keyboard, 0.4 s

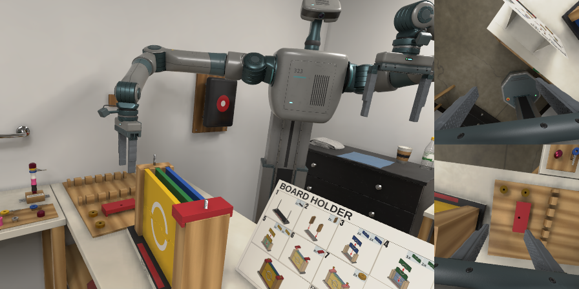R -291 336 918, 1 100 0, -62 0 79, 78. L 501 55 769, 0 100 0, -100 0 6, 128. Base. Camera 551, 2 24 97, 100 -10 0

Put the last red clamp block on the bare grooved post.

R> a25 f81 w31
